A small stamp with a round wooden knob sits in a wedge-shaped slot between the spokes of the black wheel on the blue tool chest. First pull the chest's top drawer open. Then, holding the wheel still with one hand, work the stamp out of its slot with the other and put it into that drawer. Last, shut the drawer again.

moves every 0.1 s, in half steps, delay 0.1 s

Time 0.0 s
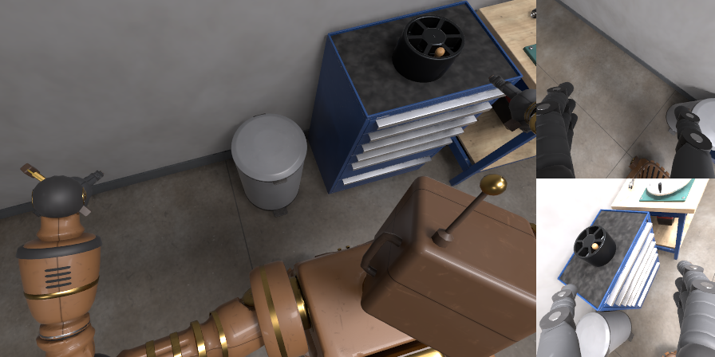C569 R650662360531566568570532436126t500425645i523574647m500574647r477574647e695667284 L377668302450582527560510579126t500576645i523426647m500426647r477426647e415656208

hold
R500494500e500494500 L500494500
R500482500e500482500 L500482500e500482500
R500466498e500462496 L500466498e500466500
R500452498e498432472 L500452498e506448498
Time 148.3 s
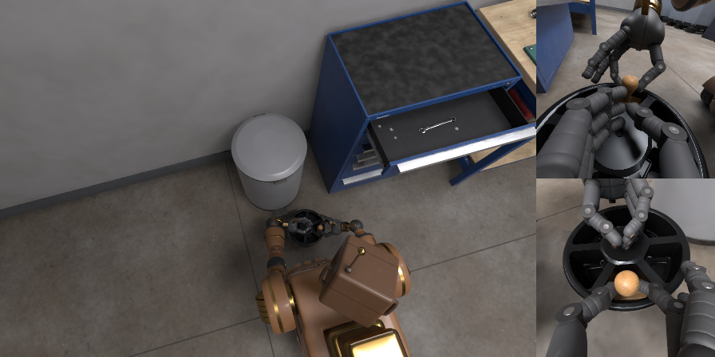C569 R569957341427567510513500599019t500483644i523577646m500520648r477579645e632887258 L549954343595531499501493400000t500510645i523492647m500492646r477493646e499881278

R474484504
R498484500 Lr500477506
R522486498
R498486500 Lr500476507
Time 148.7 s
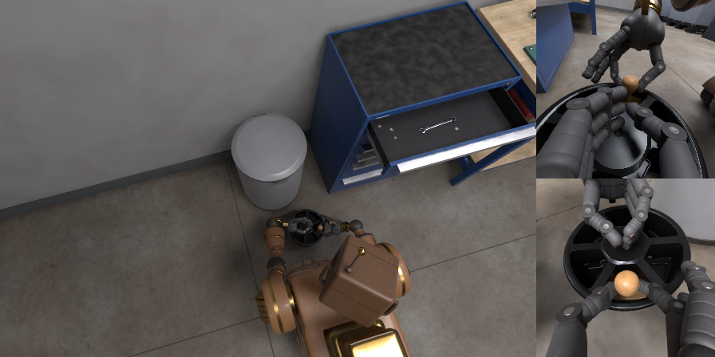C569 R569957341427567510514500599019t500483644i523577646m500520648r477579645e632887258 L549954343595531499501493400000t500510645i523492647m500492646r477492646e499881278

R474484504
R498484500
R522486498
R498486500
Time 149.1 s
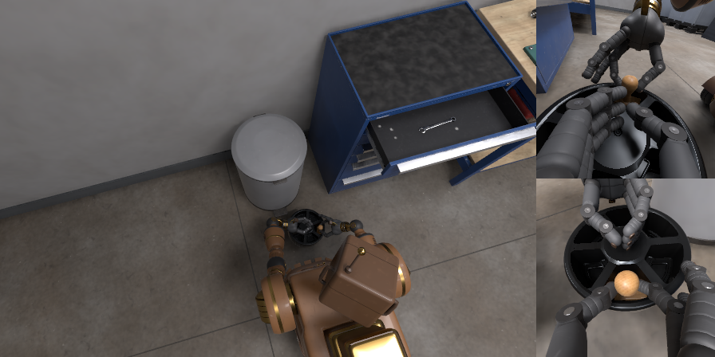C569 R569957341427567510514500599020t500482644i523577646m500520648r477579645e632887258 L549954343595530499501494400000t500510645i523492647m500492646r477491647e499881278

R472482502
R496484500
R522486498
R498486500 Lr500477506
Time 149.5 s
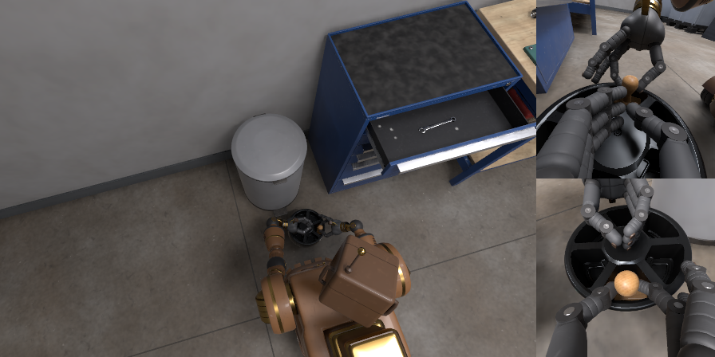C569 R569957341427567510514500599020t500482644i523577646m500520648r477579645e632887258 L549954343595530499501494400000t500510645i523492647m500492646r477491647e499881278

R474482504
R498484502
R522486498
R498486500
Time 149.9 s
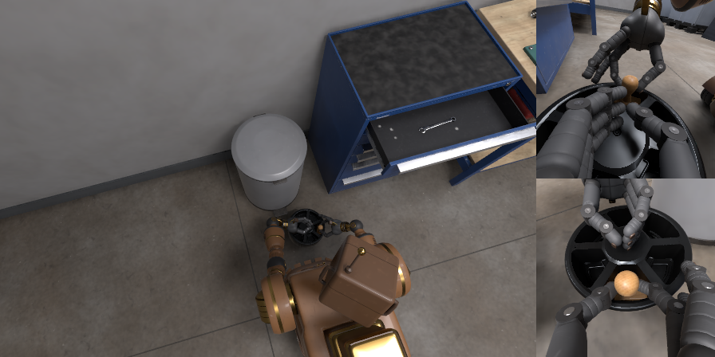C569 R569957341427567510514500599020t500482644i523577646m500520648r477579645e632887258 L549954343595530499501494400000t500510645i523492647m500492646r477491647e499881278

R474482502
R498482500 Lr500479505
R522486498
R498486502
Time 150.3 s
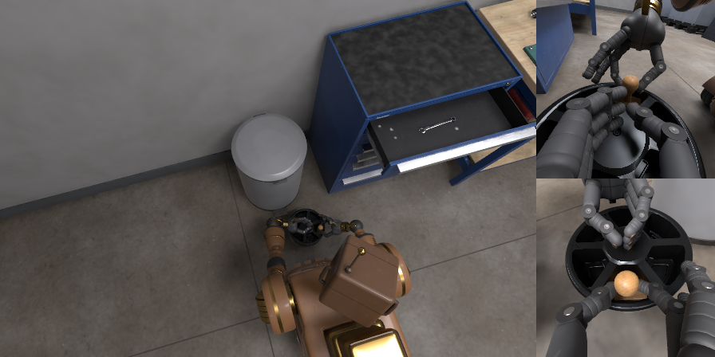C569 R569957341427567510514500599020t500482644i523577646m500519648r477579645e632887257 L549954343595530499501494400000t500510645i523492647m500492646r477490647e499881278

R474484504
R498484500
R524486498 Lr500479506
R498486502
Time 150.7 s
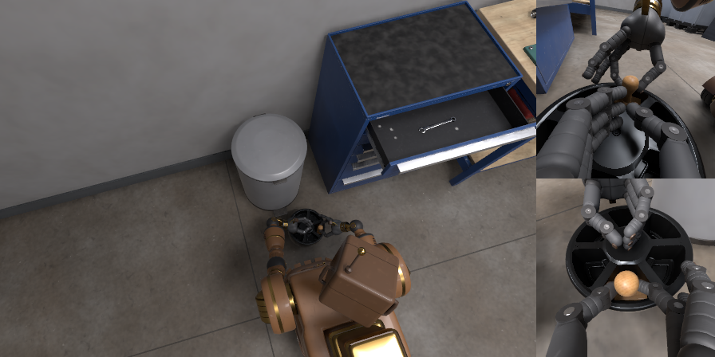C569 R569957341427567510514500599020t500482644i523577646m500519648r477579645e632887258 L549954343595530499501494400000t500510645i523492647m500492646r477490647e499881278

R474482504 Lr500481505
R498482500
R524486498 Lr500481506
R498486500
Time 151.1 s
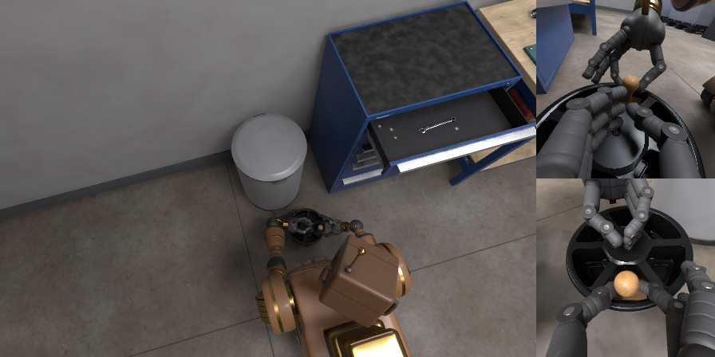C569 R569957341427567510514500599020t500482644i523577646m500519648r477579645e632887258 L549954343595530499501494400000t500510645i523492647m500492646r477490647e499881278

R474482504
R498482502 Lr500482505
R524486498 Lr500482506
R498486500
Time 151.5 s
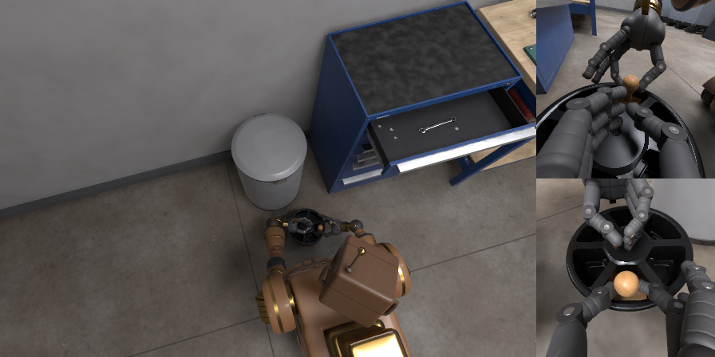C569 R569957341427567510514500599020t500482644i523577646m500519648r477579645e632887257 L549954343595530499501494400000t500510645i523492647m500492646r477490647e499881278

R474482504
R498482502 Lr500483505
R522486500
R498486502
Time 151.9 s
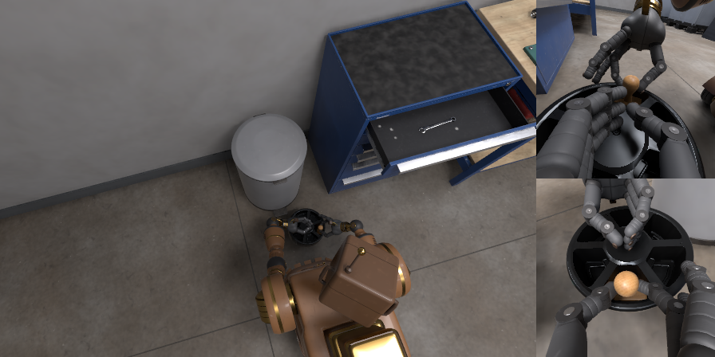C569 R569957341427567510514500599020t500482645i523577646m500519647r477579645e632887257 L549954344595530499501494400000t500510645i523492647m500492646r477490648e499881278

R474482504
R498482502 Lr500484504
R526486498
R514486500
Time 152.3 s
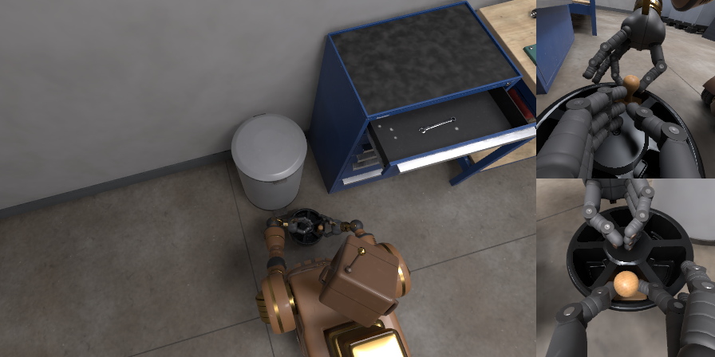C569 R569956341427567510514500599020t500482645i523577646m500519647r477579645e632887257 L549953343595530499501494400000t500510645i523492647m500492646r477490647e499881278

R494482502
R490482502 Lr500485504
Lr500485504
hold
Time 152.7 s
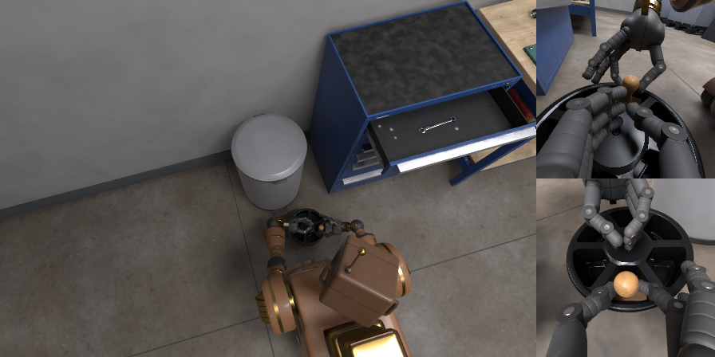C569 R569956341427567510513500599020t500482644i523577646m500519647r477579645e632887257 L549953344595530499501494400000t500510645i523492647m500492646r477491647e499881278

Lr500486505
R500486502
R512486500
R514486500
R488486502
R470484504
